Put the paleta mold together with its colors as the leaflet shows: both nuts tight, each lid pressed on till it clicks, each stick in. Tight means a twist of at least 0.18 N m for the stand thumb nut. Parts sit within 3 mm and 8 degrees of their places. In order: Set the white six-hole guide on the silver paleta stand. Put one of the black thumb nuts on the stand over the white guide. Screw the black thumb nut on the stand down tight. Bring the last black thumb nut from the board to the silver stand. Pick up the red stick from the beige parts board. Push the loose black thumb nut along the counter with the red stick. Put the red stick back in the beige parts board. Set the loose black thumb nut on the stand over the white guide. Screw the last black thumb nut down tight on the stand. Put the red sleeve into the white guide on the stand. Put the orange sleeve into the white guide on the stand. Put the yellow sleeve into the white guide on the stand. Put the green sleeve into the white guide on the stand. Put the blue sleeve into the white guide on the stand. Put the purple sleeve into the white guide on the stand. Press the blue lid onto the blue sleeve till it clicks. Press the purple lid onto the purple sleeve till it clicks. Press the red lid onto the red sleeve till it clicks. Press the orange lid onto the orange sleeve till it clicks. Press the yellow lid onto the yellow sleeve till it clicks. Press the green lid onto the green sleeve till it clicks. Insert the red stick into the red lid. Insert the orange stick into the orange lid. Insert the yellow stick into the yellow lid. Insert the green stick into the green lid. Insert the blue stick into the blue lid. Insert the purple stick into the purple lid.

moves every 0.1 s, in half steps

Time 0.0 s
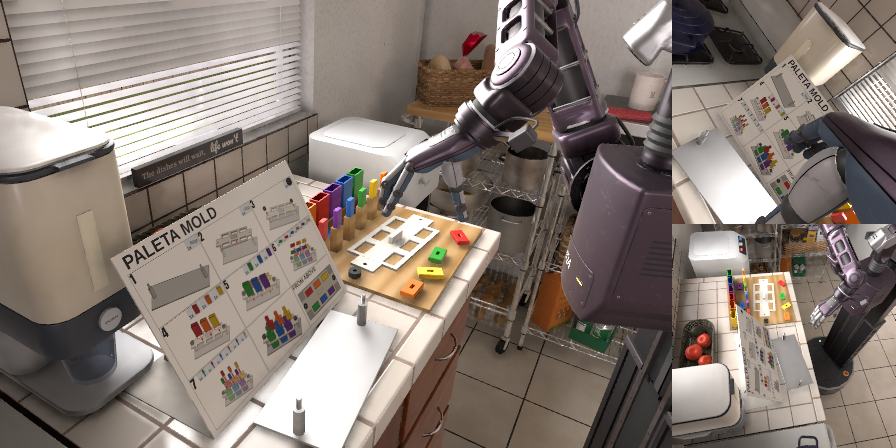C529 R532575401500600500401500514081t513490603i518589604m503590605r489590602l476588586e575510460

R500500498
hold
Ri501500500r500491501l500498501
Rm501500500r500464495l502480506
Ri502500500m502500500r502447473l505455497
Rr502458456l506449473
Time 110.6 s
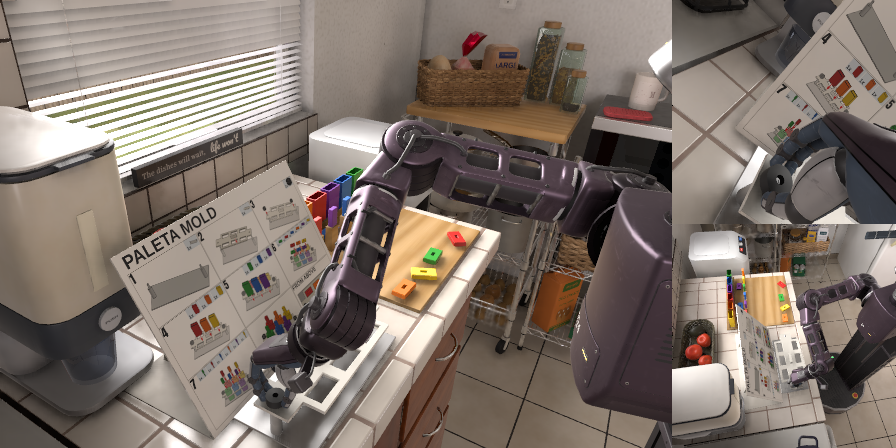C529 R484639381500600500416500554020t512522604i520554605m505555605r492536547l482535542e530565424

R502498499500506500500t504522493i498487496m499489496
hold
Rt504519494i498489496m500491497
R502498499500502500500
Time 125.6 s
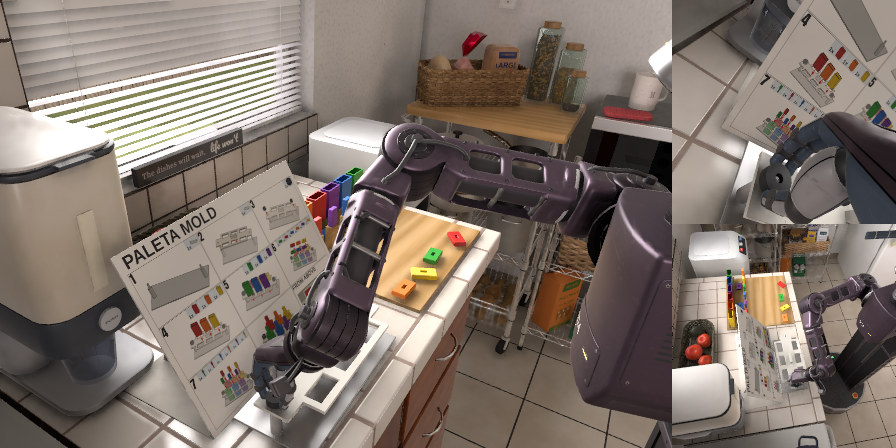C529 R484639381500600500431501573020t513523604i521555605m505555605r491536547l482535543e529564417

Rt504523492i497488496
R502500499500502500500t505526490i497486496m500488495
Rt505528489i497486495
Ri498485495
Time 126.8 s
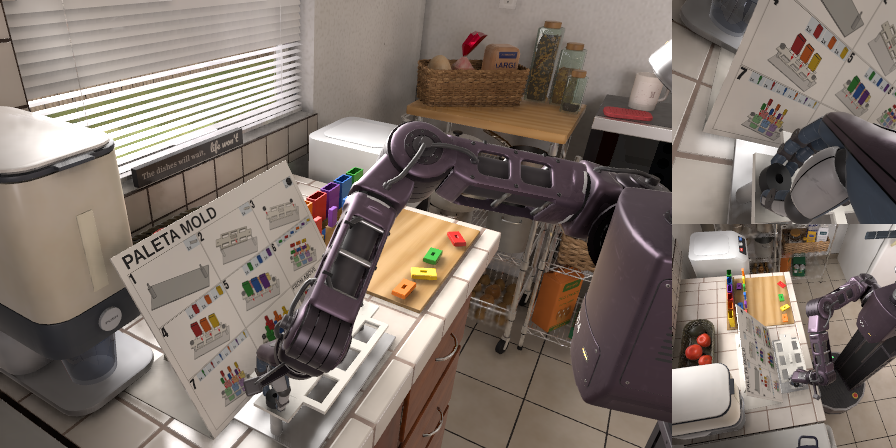C529 R484639381500600499453501588020t513523604i519555605m505555605r491536547l482535543e529561408

R503498497500530500500
hold
Rt503524491i498486495m499488495
Rt503526490i498485495
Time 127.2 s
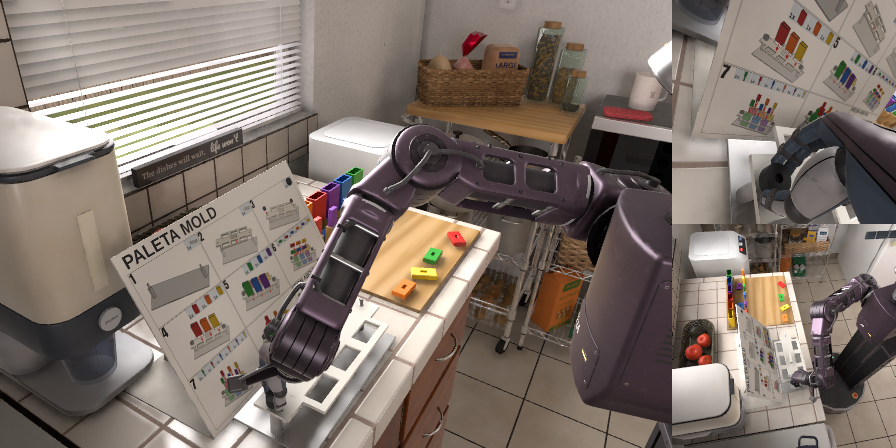C529 R484639381500600499465501594020t513523604i520556605m505555605r491536547l482535543e529560404

hold
R502500499500510500500e501496486
R502500499500528500500e503496464
R502498499502534500500e504498460
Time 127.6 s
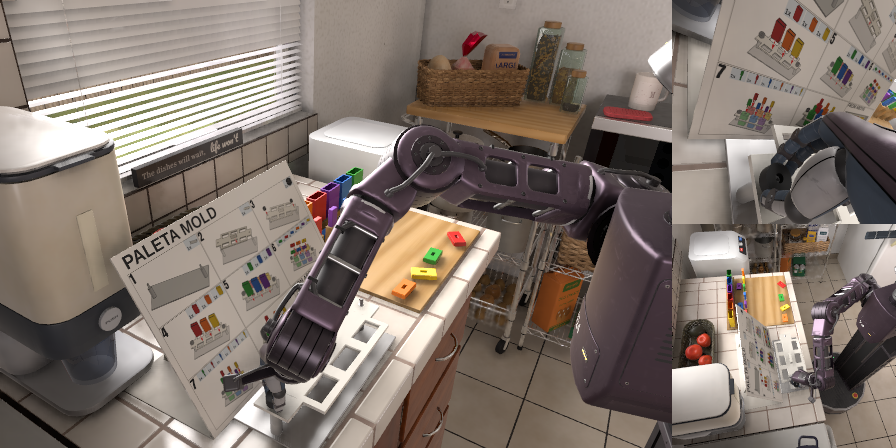C529 R484639381500600499473501596020t513523604i520556605m505555605r491536547l482535543e529560401

hold
R502500499500506500500
hold
hold
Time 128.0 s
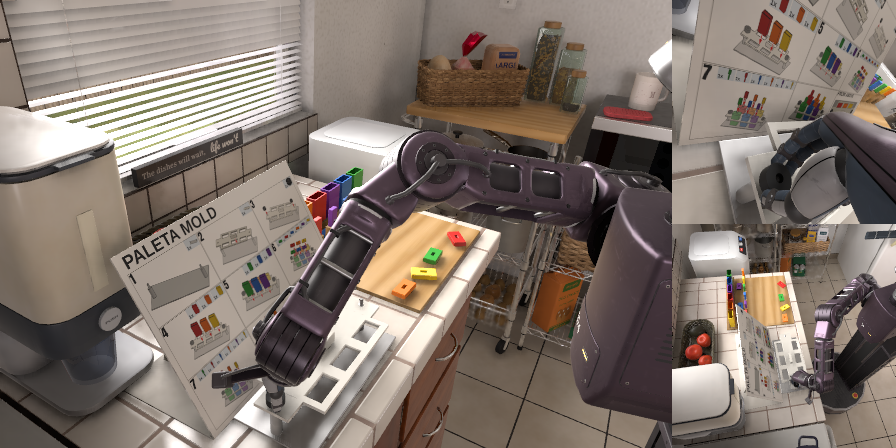C529 R484639381500600500482500598021t513523604i520556605m505555605r491536547l482535543e529560398

Rt502514496i499492498m500494498
Rt499500500i500499500m500499500
Rt500498500i500502500m500502500
Rt500496500i500504500m500504500
R502500499500502500500t500495500i500505500m500506500r500500501l500500501
R502498499500494500500i500505500r501497503l501498504
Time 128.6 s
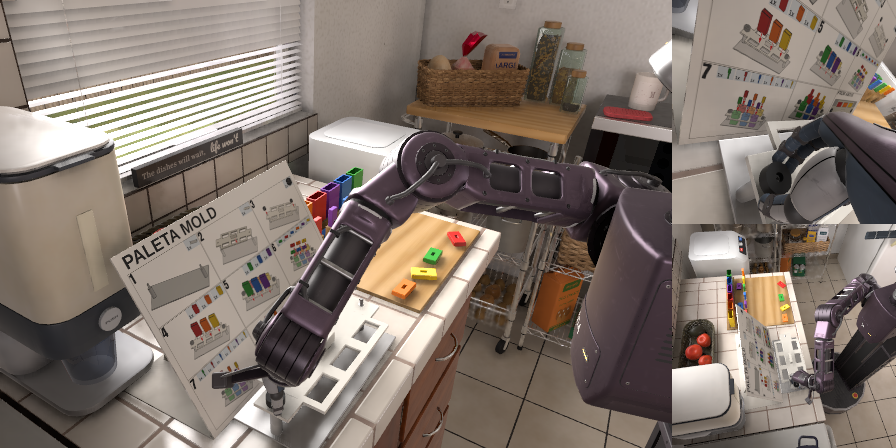C529 R484640381500600500482500598030t513518604i520561606m505561605r491536547l481535543e529560398

R502498500500458500500t500498500i500501500m500502500r500499504l500499503e498492534
R502500500500418500500r500499503l501498504e496498581
R502500500500396500500r500500505l500499503e497514611
R500498500500390502500l501499503e504520616
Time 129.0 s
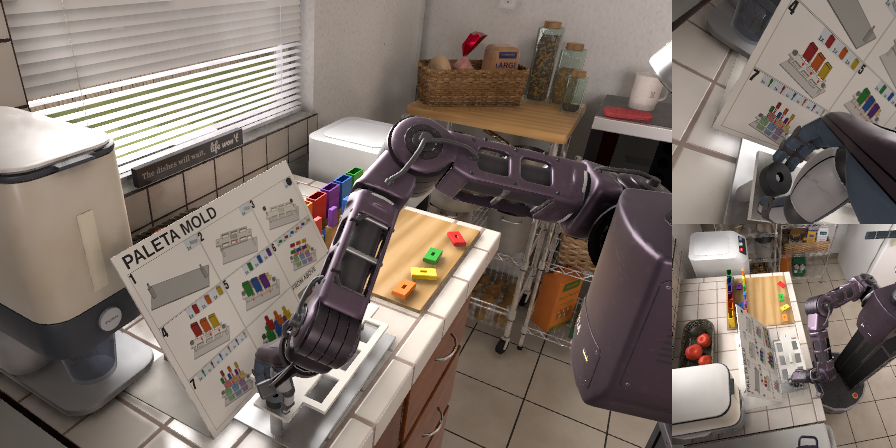C529 R484640381501600500432500573032t513517604i520561606m505562605r492534553l482533548e529560412

R499498498498390501500m501500500r500500504e512514608
R501498496498390500500r500500502l500500501e519520606
R503500497500390500500l500500501e525536607
R502500499500390502500
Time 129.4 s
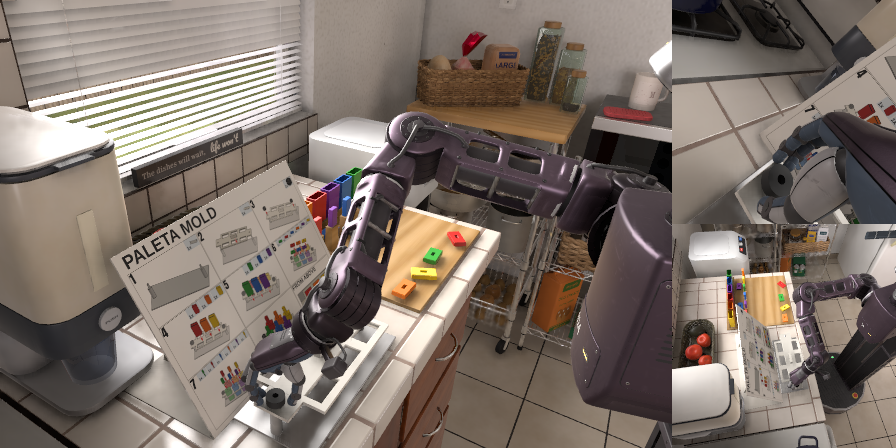C529 R484639380501600500400501504032t513517604i520561606m506562605r492534556l482533550e532565433

R500500500498390501500
R502500499498392500500
R500498498498410500500
R499498498498432501500t500501500
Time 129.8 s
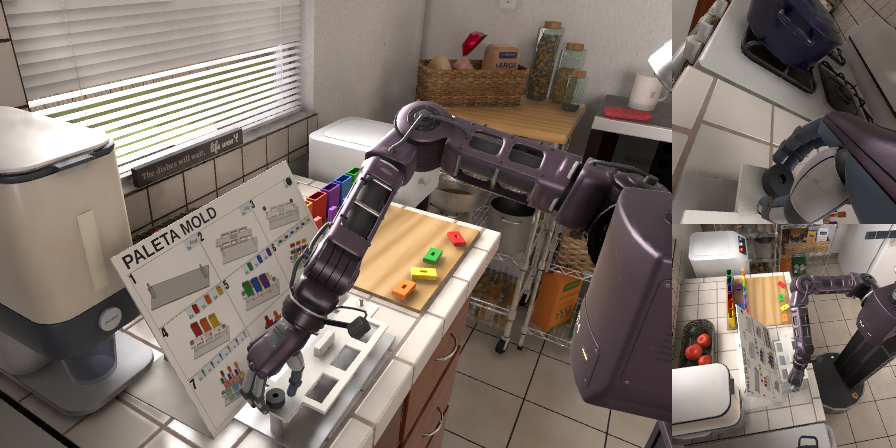C529 R485640381501600500420501439032t513517604i520561606m506562605r492534556l482533550e537563442

R497498497500442502500e504508509
R499498498500450502500e504548524
R500498498500468500500
R502500500
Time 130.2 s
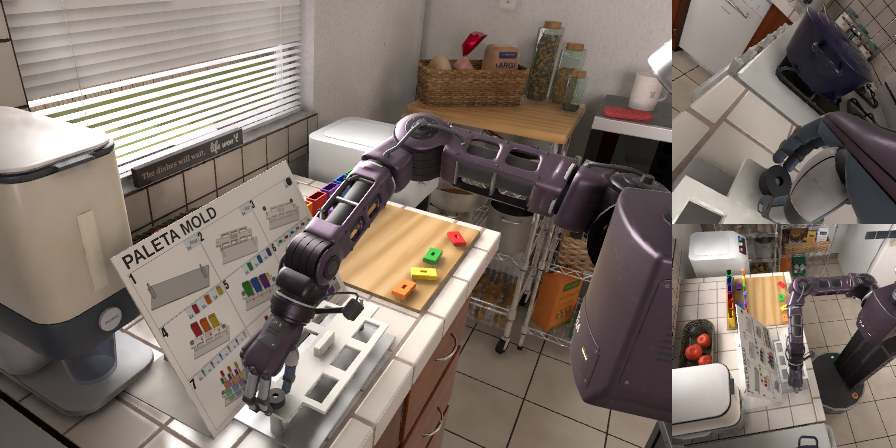C529 R484639381500600500441500419031t513518604i520561606m506562605r492534556l482533550e537569445

hold
hold
R501498496500498500500
R500498498500484500500
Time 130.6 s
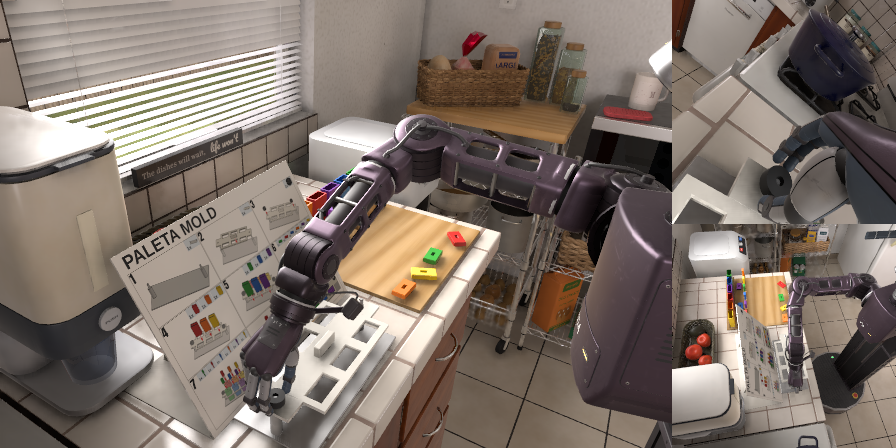C529 R484639380500600500442500418031t513518604i520561606m506562605r492534556l482533550e537569446

R502500499500470500500
R502500499500476500500
hold
R501498496500498500500
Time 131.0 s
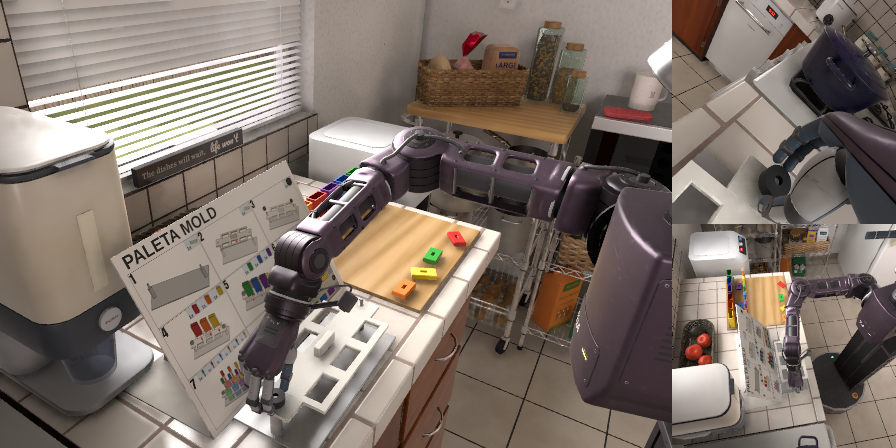C529 R484639381500600500454500411031t513518604i520561606m506562605r492534556l482533550e538574446

R503500497
hold
hold
R500502498t500505500i500494500m500495500
R500502498
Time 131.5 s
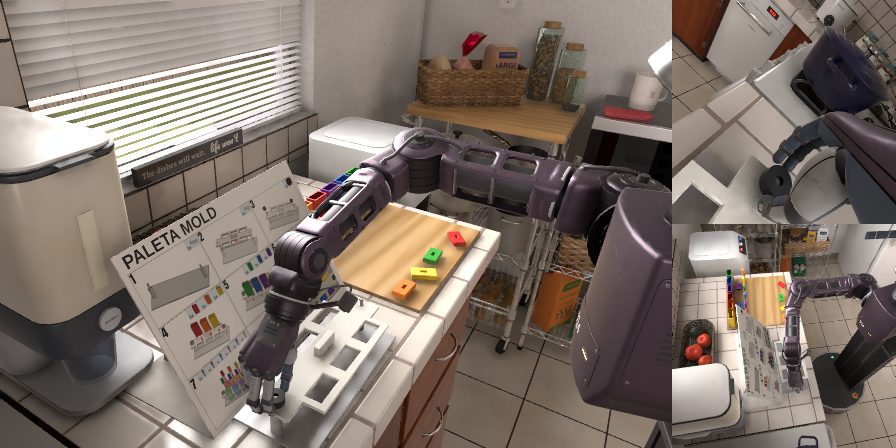C529 R484639381501600500454500411029t513519604i520560606m506561605r492534556l482533550e538575446

Ri500494500m500495500
Rt500499500i500494500m500495500
Ri500499500m500495500
Rt501512497i499494498m499496498r500500499l500500499
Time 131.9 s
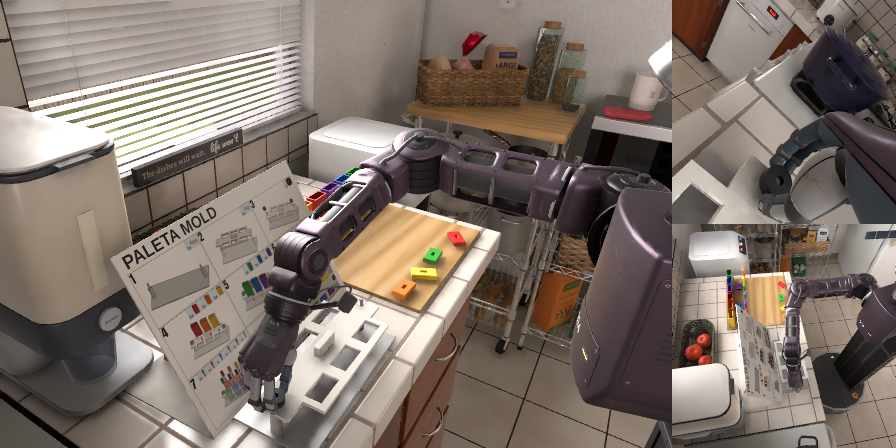C529 R484640380501600500454500411024t513518605i520555606m506555606r492534556l482533550e538575446

R502500499502498500500t502525492i498489496m499492496r500500497l501500498
R502500500501502502500t503533487i498485494m499488494
R500500498501526502500l501500498
R499500498500550500500t504530488i497484494m500486494r500500498l501500498
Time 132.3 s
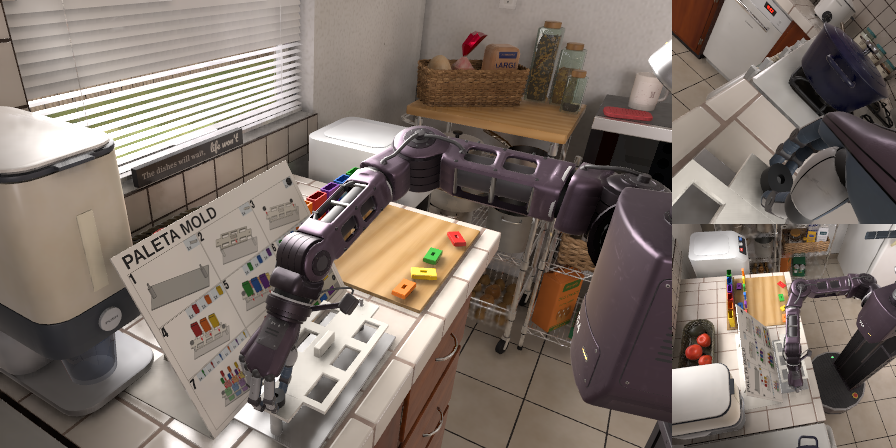C529 R484640381500600500448500414020t512522604i521554605m505555605r492534553l483533548e538573446

R500500498500560500500r500500498e495438478
R500500498500560500500r500500498l500500498
R500500498498550500500
R500498498498528500500r500500498l500500498
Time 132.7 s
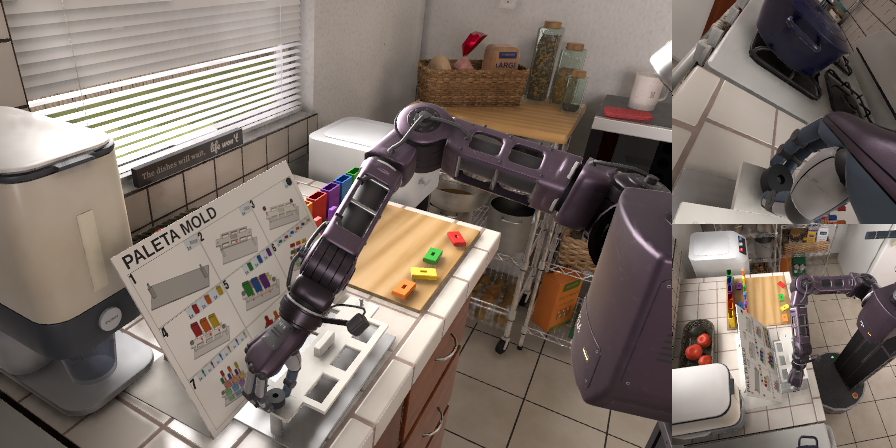C529 R484640381500600500419500441020t512522604i520554605m506555605r492534551l483533546e537564443

R500498498500510500500
hold
Rr500501498l500501499
R500500498500502500500
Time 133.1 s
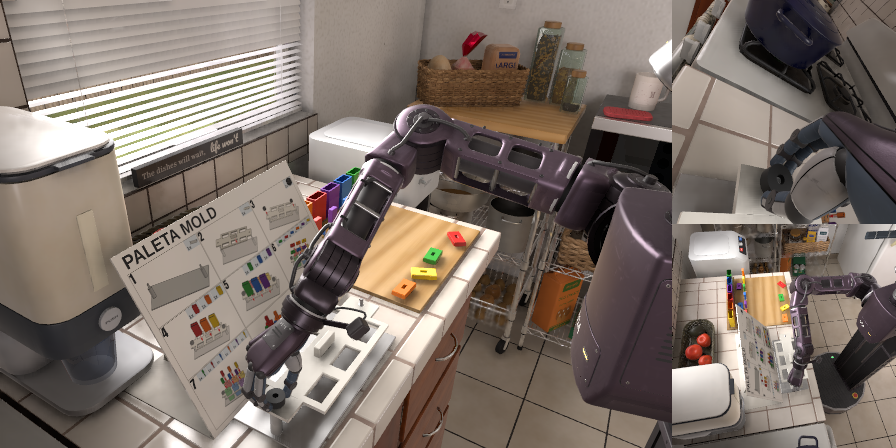C529 R484640381500600500417500444020t512522604i520554605m506555605r492534549l482533544e537565443

R500500498500518500500
R500500500500536500500
R500500500500532500500
hold
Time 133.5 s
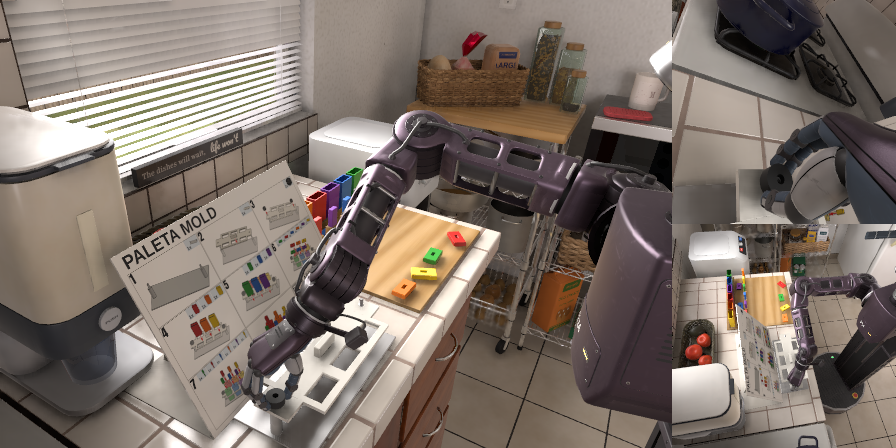C529 R484640381500600500408500460020t512522604i520554605m506555605r492535548l482534544e537567443

hold
hold
R500500498500518500500
R500498500500536500500
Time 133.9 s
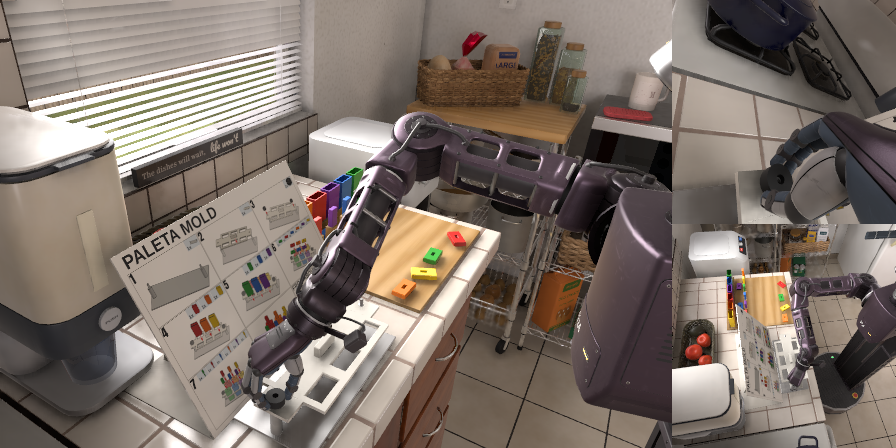C529 R484640381500600500405500468020t512522604i520554605m506555605r492535548l482534544e536568443

R500498500500528500500
R500500498502512500500
hold
hold
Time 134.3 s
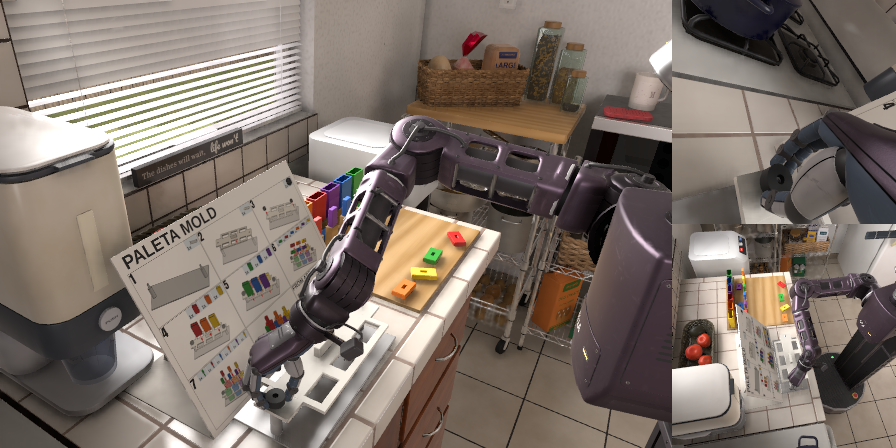C529 R484640381500600500403500477020t513522604i520554605m506555605r492535548l482534544e535569442

hold
hold
R500500500500520500500
R500500500500536500500
R500500500500528500500e495500488
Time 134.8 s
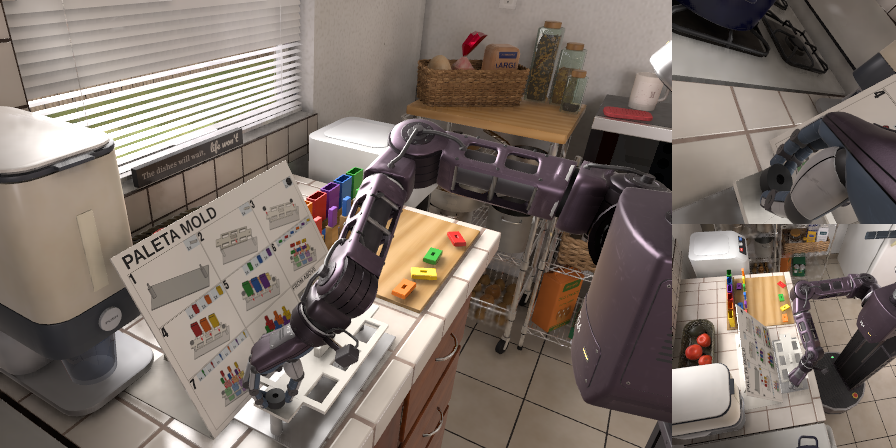C529 R484640381500600500400500492020t513522604i520554605m506555605r492535548l482534544e535570440

hold
hold
hold
R502500500500520500500
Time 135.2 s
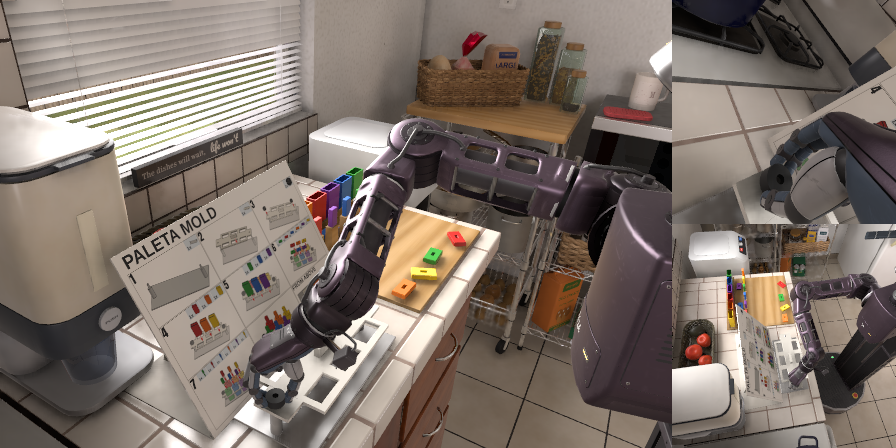C529 R484640381500600500400500495020t513522604i520554605m506555605r492535548l482534544e534569439

R502500500500536500500
R500500498500528500500
R502500500502512500500
hold
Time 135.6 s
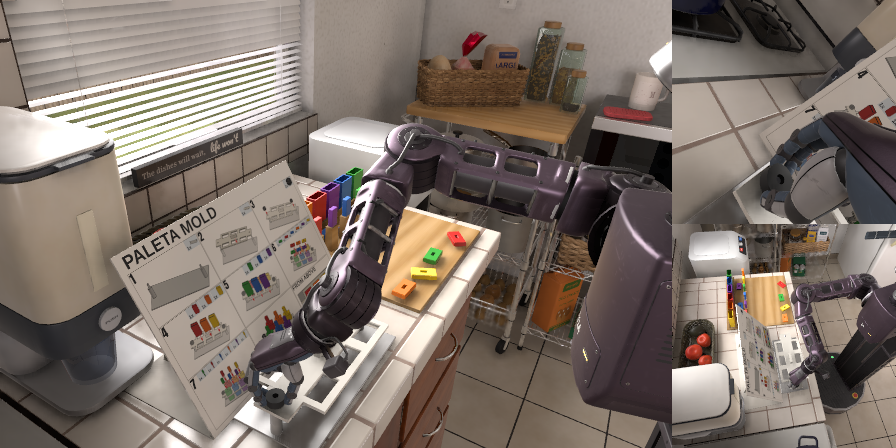C529 R484640381500600500401500512020t513522604i520554605m506555605r492535548l482534544e533570436

hold
R502500500500520500500
R502500500500536500500e491500477
R502500500500530500500
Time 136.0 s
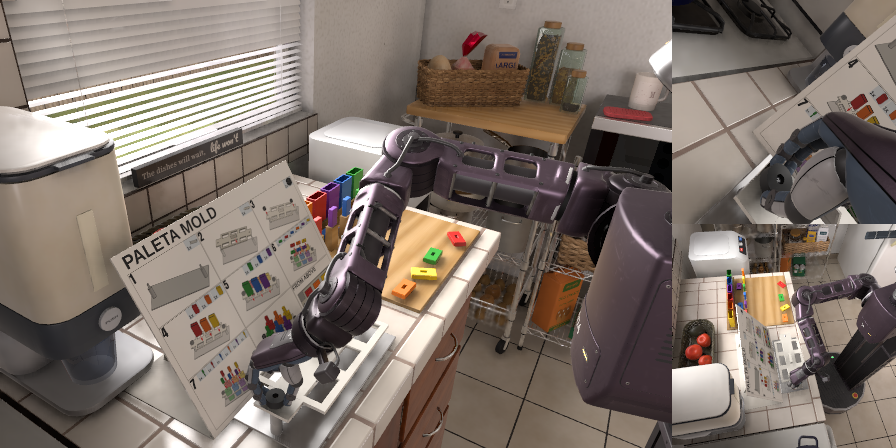C529 R484640381500600500404500527020t512522604i520554605m506555605r492535548l482534544e532571434

hold
hold
hold
R502500500500518500500e495482478
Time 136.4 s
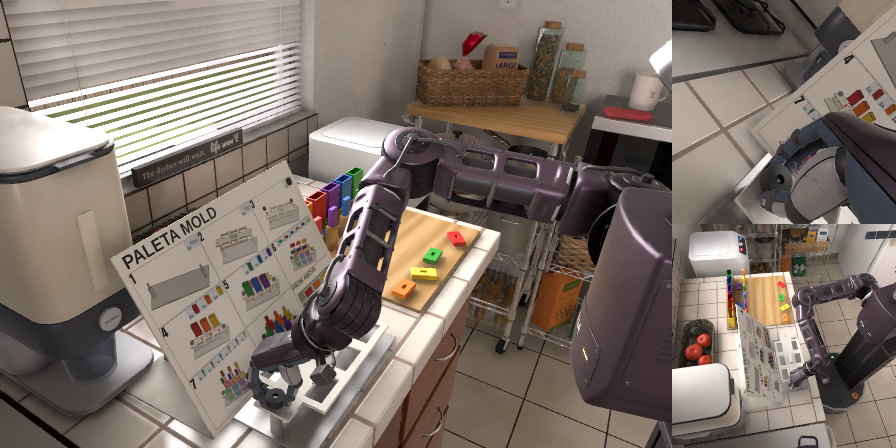C529 R484640381500600500405500530020t512522604i520554605m506555605r492535548l482534544e532571433

R502500500500536500500e490470456
R502500500500530500500
Rt505530487r499501499l500501499
hold
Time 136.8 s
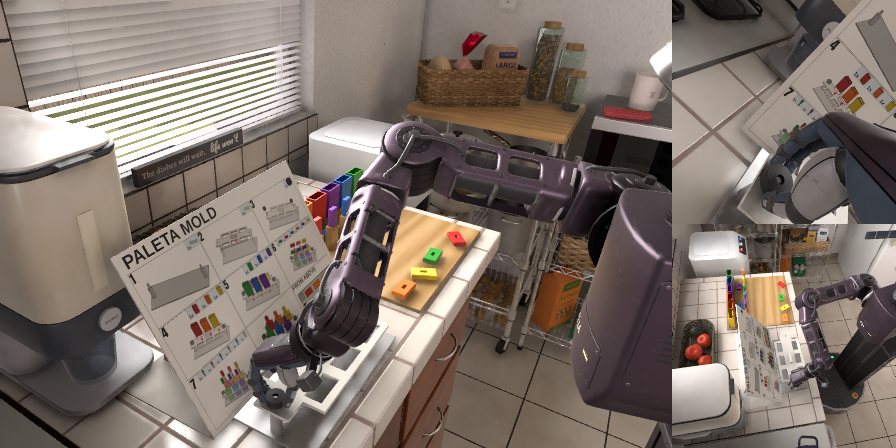C529 R484640381500600500411500545020t511522604i520554605m506555605r492535547l482534543e530567427

hold
R502500499500520500500e495484470
R504500499500536500500e495472455
R504498501502528500500
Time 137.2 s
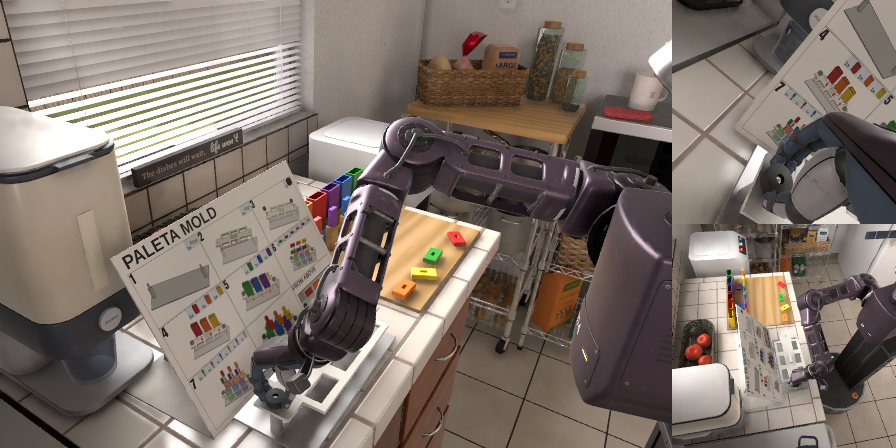C529 R484640381500600499418500558020t511522604i520554605m506555605r491535547l482535543e530564423

R504498501502512499500t507530487r500501500
hold
hold
R504500501500514500500
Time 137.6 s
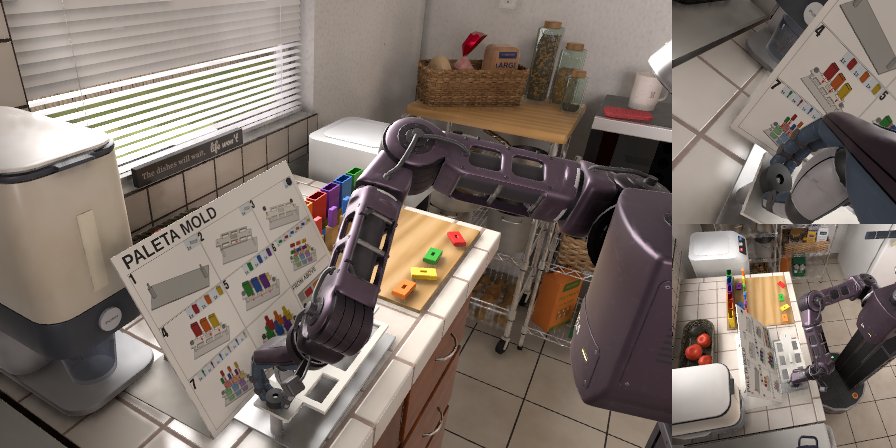C529 R484640381500600500420500561020t511522604i520554605m506555605r491536547l482535543e529563421

R504500501500524500500
R504500501500520500500
Rt508530487m498485493
hold
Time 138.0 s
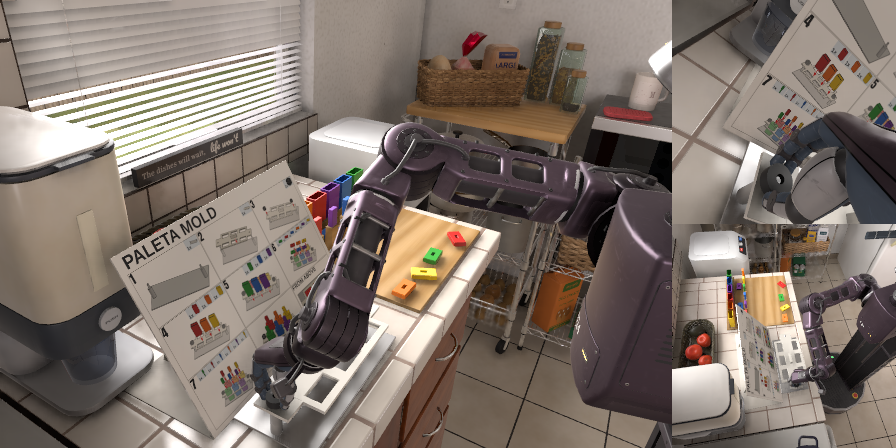C529 R484640381500600500428500569020t511522604i520554605m506555605r491536547l482535543e529565419

hold
R504498501500514500500e499496487
R504498501500526500500e499490473
R504498501500522500500
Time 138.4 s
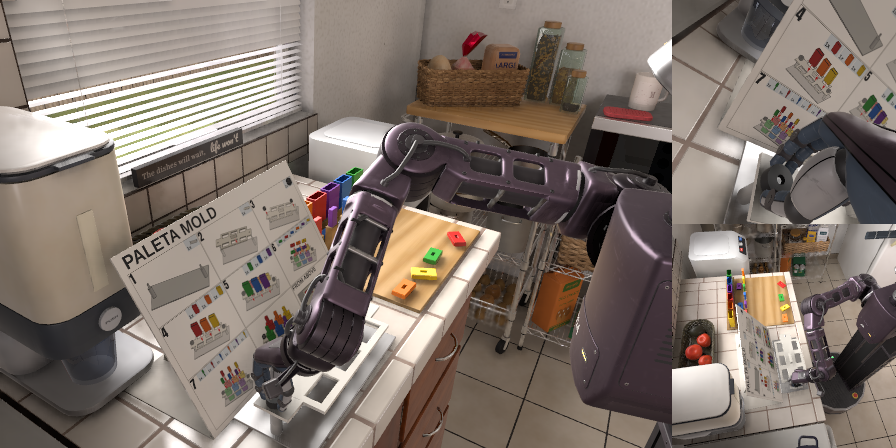C529 R484640381500600500435500576020t513522604i520554605m505555605r491536547l482535543e529564416

hold
hold
R506500501500514500500e500490482
R506500501500526500500e500486467
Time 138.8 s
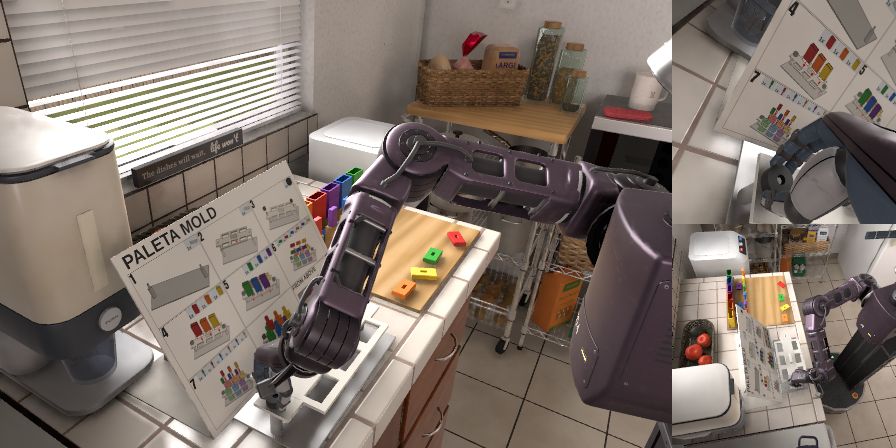C529 R484640381500600500441500581020t513522604i520554605m505555605r491536547l482535543e529563414

R506498501500522500500
hold
hold
R506500501500512498500e500498484
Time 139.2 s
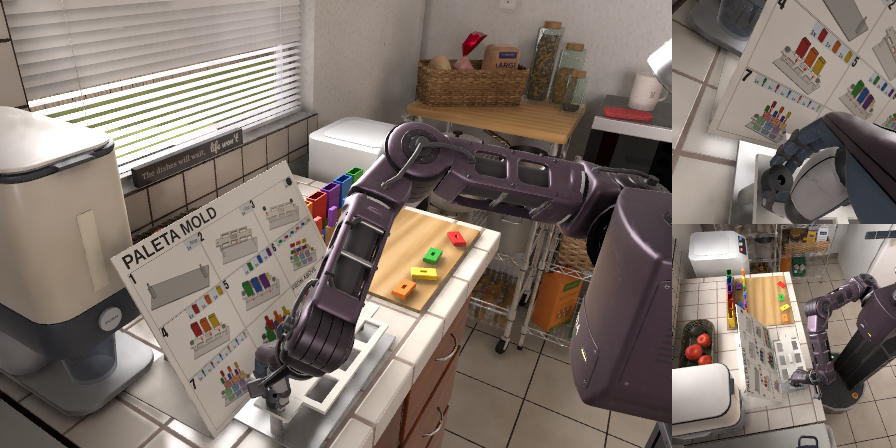C529 R484640381499600500447500585020t512522604i520554605m505556605r491536547l482535543e529562411

R506500501500520498500
R506498501500516500500e500496482
hold
hold
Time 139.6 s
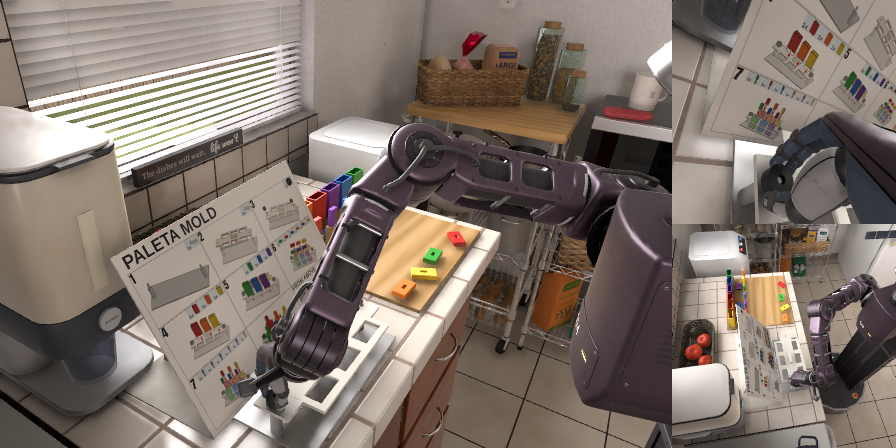C529 R484640381499600500455500589019t511523604i520554605m505555605r491536547l482535543e529561407

hold
Rt505516496i499492498m500492497
R506500501500502498500t500501500i500499500m500499500
Rt500498500i500502500m500502500
Rt500497500i499504500m500504500
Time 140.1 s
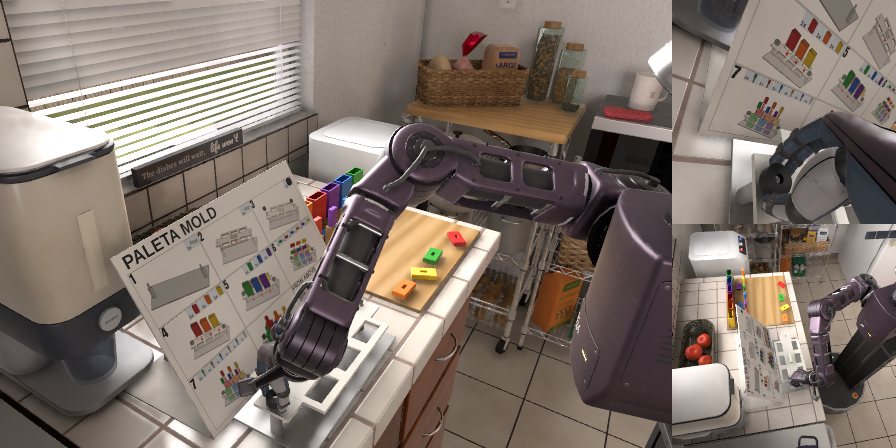C529 R484640381500600500456500590024t511520604i521556606m505557605r491536547l482535543e529561407

Rt501495500i499506500m500507500r500500501l500500501
R502500499500494500500t501496500i499506499m500504500r500500503l500499504
R502500499500456500500t501498500i499504500r500499504e499506543
R502498500500414500500t501500500i500501500r500498506l500499502e502516589
